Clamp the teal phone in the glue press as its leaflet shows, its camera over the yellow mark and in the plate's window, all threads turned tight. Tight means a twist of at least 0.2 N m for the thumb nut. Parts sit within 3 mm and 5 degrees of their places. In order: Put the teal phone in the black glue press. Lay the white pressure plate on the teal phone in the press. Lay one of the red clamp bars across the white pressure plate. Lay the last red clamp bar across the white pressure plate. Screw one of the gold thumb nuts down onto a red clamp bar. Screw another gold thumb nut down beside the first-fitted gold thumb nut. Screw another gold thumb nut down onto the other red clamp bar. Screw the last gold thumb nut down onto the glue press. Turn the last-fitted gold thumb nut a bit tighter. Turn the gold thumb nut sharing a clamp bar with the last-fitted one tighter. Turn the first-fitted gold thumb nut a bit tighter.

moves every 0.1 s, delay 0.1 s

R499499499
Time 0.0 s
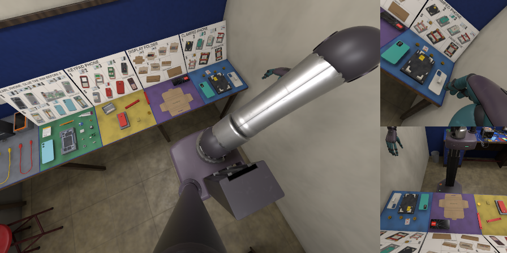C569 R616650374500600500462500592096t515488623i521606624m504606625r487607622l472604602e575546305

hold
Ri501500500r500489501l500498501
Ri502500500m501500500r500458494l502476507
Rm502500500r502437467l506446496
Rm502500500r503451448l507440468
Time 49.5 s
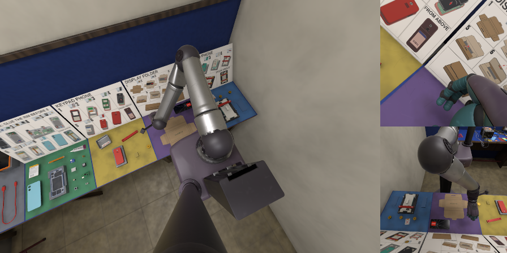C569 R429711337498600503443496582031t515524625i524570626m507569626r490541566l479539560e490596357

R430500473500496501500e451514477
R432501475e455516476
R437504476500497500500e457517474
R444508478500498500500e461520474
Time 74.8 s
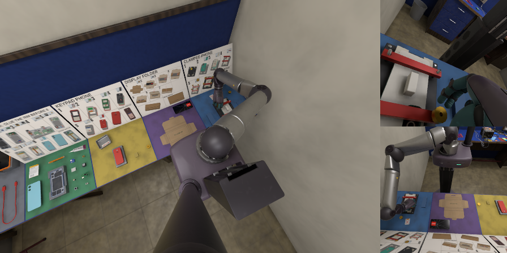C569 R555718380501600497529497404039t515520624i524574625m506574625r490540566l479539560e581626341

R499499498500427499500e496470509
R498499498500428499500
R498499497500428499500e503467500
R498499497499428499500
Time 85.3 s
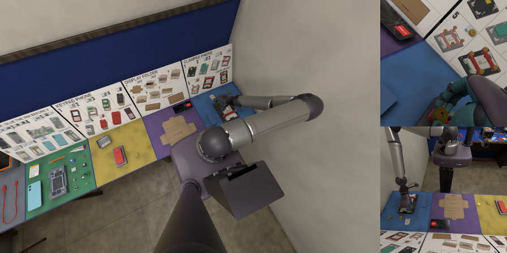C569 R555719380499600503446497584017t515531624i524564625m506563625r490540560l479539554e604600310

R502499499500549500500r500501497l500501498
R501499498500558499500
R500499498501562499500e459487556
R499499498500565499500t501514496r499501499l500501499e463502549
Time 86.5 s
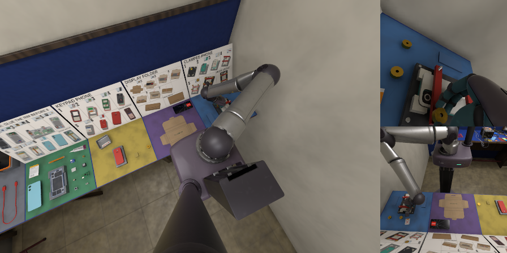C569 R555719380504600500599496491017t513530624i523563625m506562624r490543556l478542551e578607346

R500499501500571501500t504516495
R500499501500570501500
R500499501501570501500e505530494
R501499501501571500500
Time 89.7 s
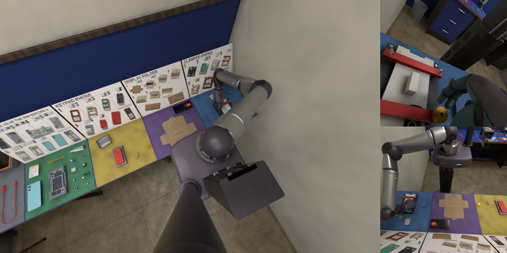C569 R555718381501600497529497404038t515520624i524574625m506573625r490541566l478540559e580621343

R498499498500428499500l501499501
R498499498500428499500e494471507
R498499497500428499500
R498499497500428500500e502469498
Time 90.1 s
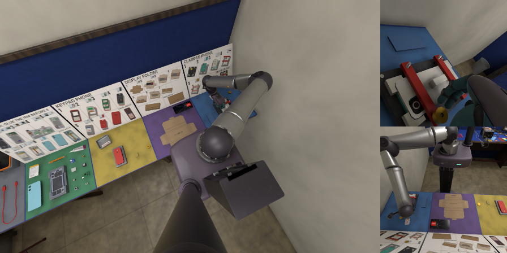C569 R555719381504600499591496459038t515520624i524574625m506573625r490541566l479539560e578613346

R499499496500428500500
R499499496500429500500e509467489
R500499496500429500500e512465485
R501500496499429500500e517468479
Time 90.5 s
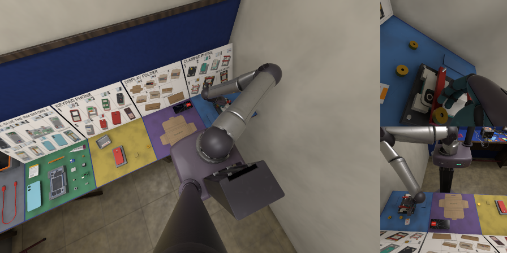C569 R555718380504600501591496540038t515520624i524574625m506573625r490541566l479539560e580600343

R501500496499429500500e519469475
R502499496500430500500e523474469
R503499497500432500500e528479463
R504499497500434500500
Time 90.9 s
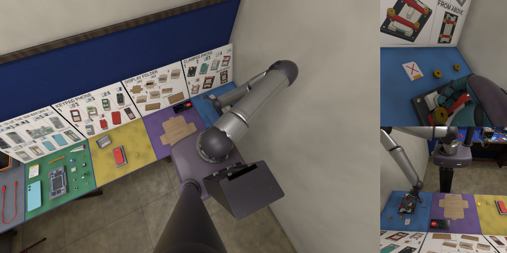C569 R555719380502600503523497597038t515520624i524574625m506573625r490541566l479539560e587591335

R505499498500436500500
R505499499500438500500
R505499500500440500500
R505500500500441500500e545564423
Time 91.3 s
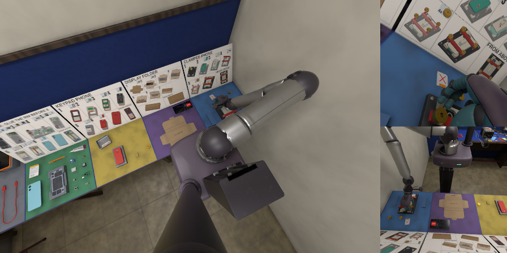C569 R555719380500600503460497591038t515520624i524574625m506573625r490541566l479539560e599594317

R504499501500441501500t500502500i500498500m500499500
R502498502500446502500t500511500i500489500m500489500e515564466
R501498503500454502500t500511500i500489500
R500499503500469501500t500511500i500488500m500489500
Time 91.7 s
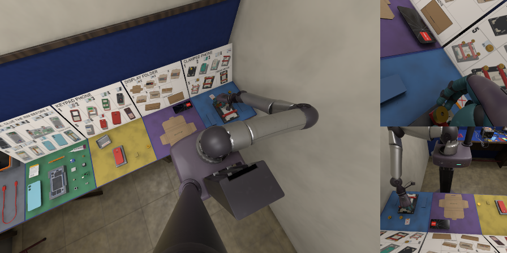C569 R556718380498600502413497549022t515528624i524566625m506565625r490541566l479539560e606614303

R499499502500484501500t500499500i499500500m500501500
R500499500t500503499i499498499m500500499r500500499l500500499
Rt501510496i498495497m500498498r500500497l500500497
R500499500500500500500t501514495i499492497m500494497l501500497
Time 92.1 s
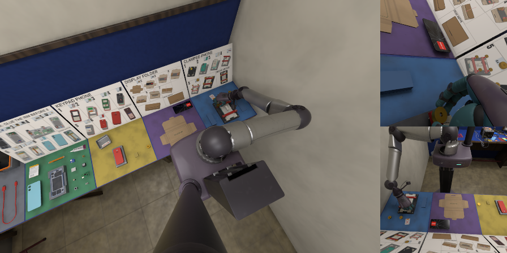C569 R556718381497600502407497536019t515531624i524565625m506564624r490541565l479539558e606617305

Rt501512496r500500497
R499498500500503500500t501513497i499490498m500493498r500500497l501501498
R500498499500514501500l501500498
R500498498500528501500t501513496r500500497l500500498
R502498498501543500500t502514495l500500498
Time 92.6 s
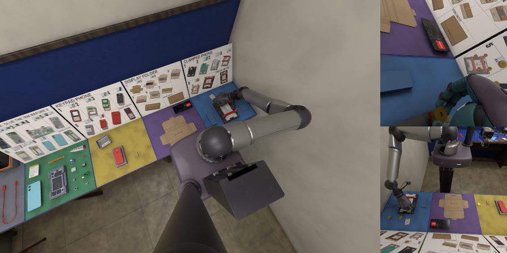C569 R556718381497600502410496543017t515531624i524564626m506562624r490540561l479539555e607615303

R502498498501553499500t502514496r500501497l500500498
R502499498501558499500
R501499498501560499500t502513496i498490497r500501498l500501498e463435565
R501499497501560499500
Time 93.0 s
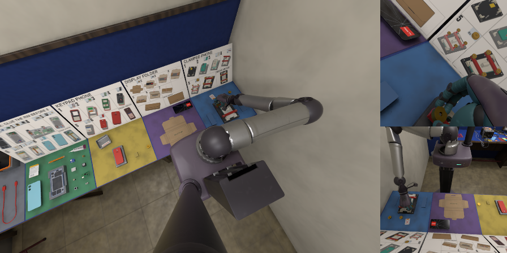C569 R556718381498600503450496586017t514531624i524564626m506562624r490541558l479539553e601596314

R500500497500561499500
R499500497500563499500t503514496r499501499l500501499e459490556
R498500497499566499500e464505548
R497500497499568499500
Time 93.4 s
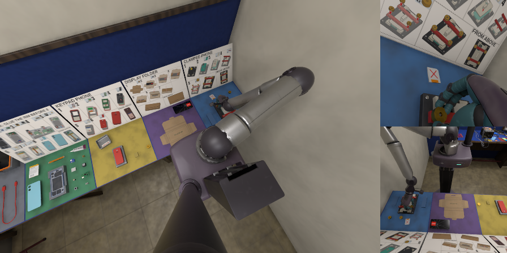C569 R556718380500600504519496598017t514531624i524563625m506562624r490542556l478541551e588591333

R496500498499571499500e471523537
R496499499499572499500e476529530
R496499500499573500500e480533524
R497499500499573500500t504515495i498492497r500501500e485535518
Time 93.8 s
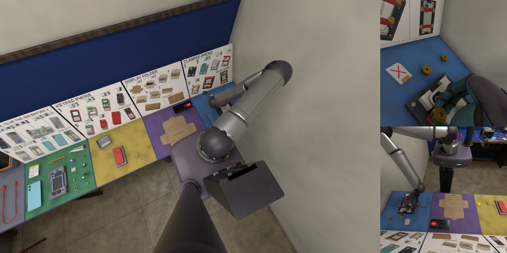C569 R556718380503600503585496553017t514530624i524563625m506561624r490542556l478541551e580599343

R498499501500573500500
R498500501500573500500e493536509
R499499502500573500500
R499499502500573501500e501536498
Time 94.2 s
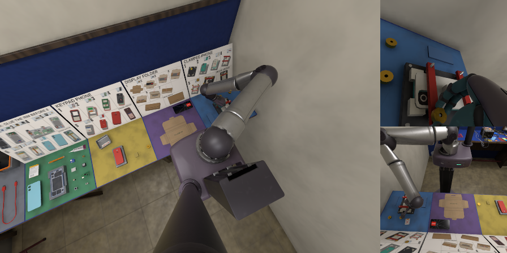C569 R556718380505600499596496471017t514530624i524563625m506561624r490543556l478541551e577610347

R500499502500573501500
R501499502501573501500
R502499502501573501500
R502499502501573501500
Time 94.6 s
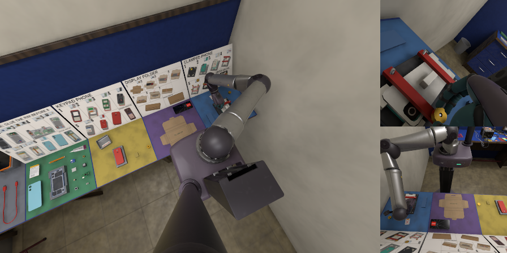C569 R555719380503600497542496409017t514530624i524563625m506562624r490543556l478541551e579622344

R502499501501574501500e525523473
R502499501501574501500
R502499500501574501500
R502498500501574501500
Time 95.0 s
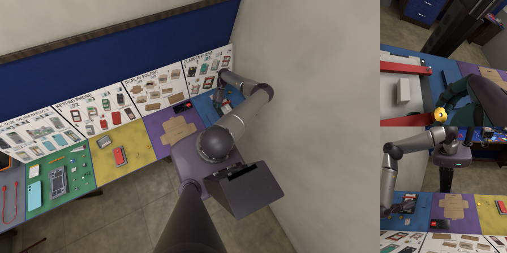C569 R555718380500600496460497409017t514531624i524563625m506562624r490543556l478541551e588627334

R502498499501574501500
R501498499501574501500e539509429
R501498498502574501500
R501498498502574501500
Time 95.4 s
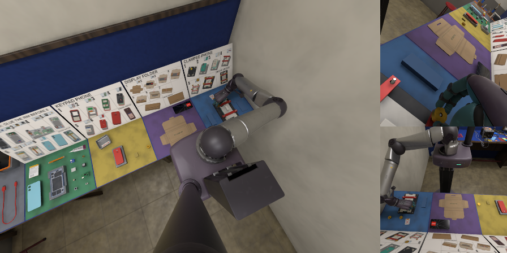C569 R555719380498600499402497480017t514531624i523563625m506562624r490543556l478541551e601630313

R501498498502570501500t506515496
R500499499502559501500
R500499499502544501500
R500499499502525501500
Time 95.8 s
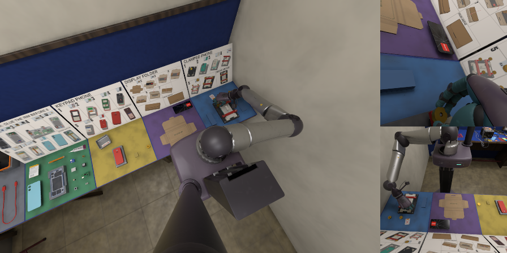C569 R556719381498600501410497544017t514531624i524564625m506562624r490543556l478541551e607625296

R500499499501512500500
hold
hold
R499499499501500500500
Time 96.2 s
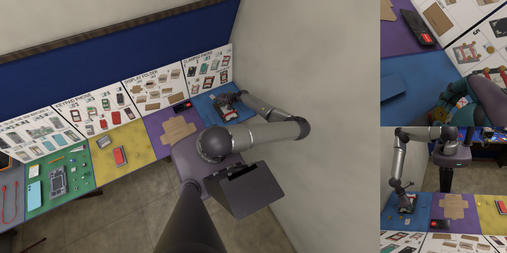C569 R556719380497600501418497558017t515531624i524564625m506562624r490543556l478541551e608623295

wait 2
Rt505513496
Rt502506498i499496499m500497499
Rt500499500i500501500m500501500
Rt500498500i500503500m500503500
R500496500501499499500t501496500i500504500m500504500
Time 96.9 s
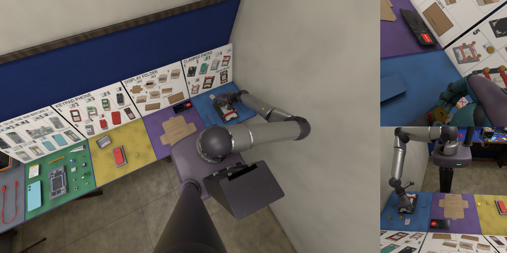C569 R555718380497600502418497557020t514530624i524565625m506564625r490543556l478541551e608623295

R501492502501497499500t501492500i500507500m500507500r500499502l500499503
R503487505501489500500i500505500m500508500r500500504
R505484508500479500500m500505500r500499504l501498506
R509484513500465500500r500497504l501499503
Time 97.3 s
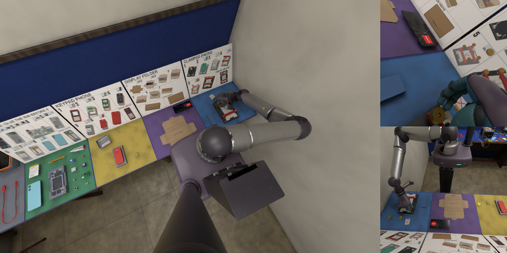C569 R556716381498600502414497552035t515522624i524572625m506572625r490542559l478540553e607623296

R512485517500453500500t500498500i500501500r500497504
R514488521500444500500r500499505l500500502
R515490522500438500500
R515493523499435500500m500500501
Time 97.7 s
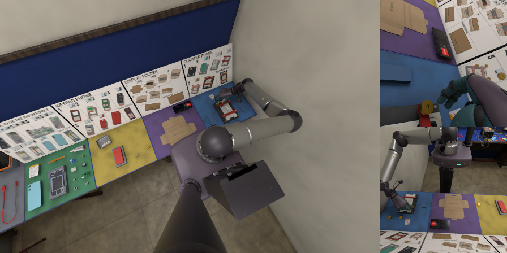C569 R560711387497600501400497500037t515521624i524573625m506573625r490540565l478539557e601627313

R515495523499434499500l500500502
R515496523499434499500
R516497523499434499500
R516497522499434499500
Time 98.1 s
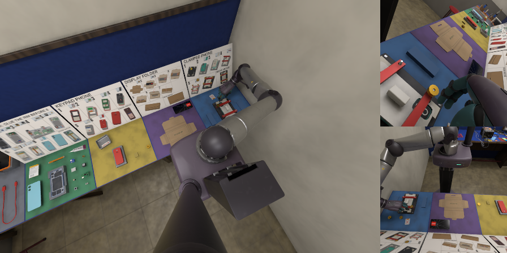C569 R567710395498600498435497424038t515520624i524573625m506573626r490540566l478539559e584626338

R516498522500434499500l501500500
R516498522500434498500
R517499523500433498500
R517499523500433498500
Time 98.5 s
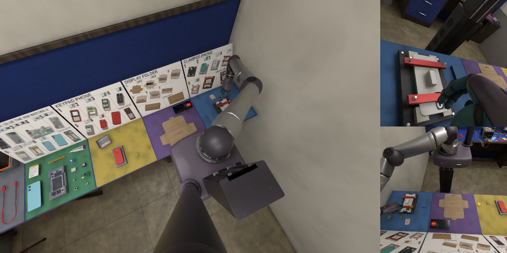C569 R572710401499600497496497400038t515520624i524573625m506573626r490540566l479539559e569624351

R518500523500433498500
R518501522500433498500
R518502522500433498500
R517505522500433499500
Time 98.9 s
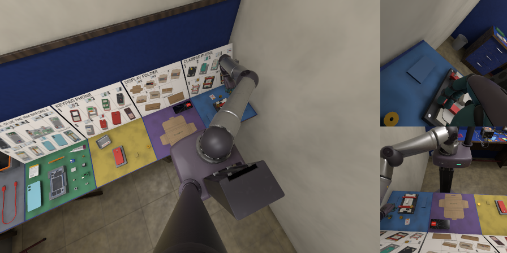C569 R578710409502600497567497426038t515520624i524573625m506573626r490540566l479539559e568617352

R517509522501435499500
R515512520501439499500e523483485
R513514517501447499500
R510513512500459500500
